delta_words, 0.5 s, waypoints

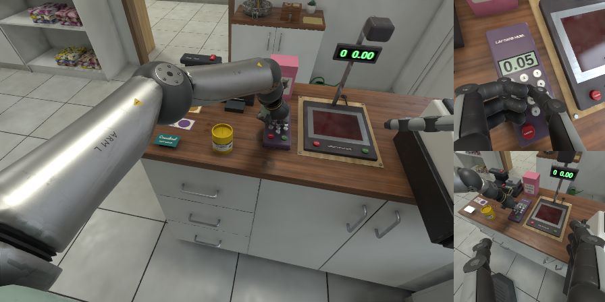R 357 258 316, -20 60 77, 96 -3 27, 126, tips 0 -75 145, 23 74 147, 0 74 147, -23 74 147. L 188 548 642, 32 85 41, 83 -5 -56, 0, tips 0 -1 145, 23 -11 108, 0 -11 108, -23 -11 108. Camera 606, 0 74 67, 100 0 0

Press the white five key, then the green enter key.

R right 0 tipaway 0 L right 1 up 21 near 11t500502501i500500500m500499501r500500500
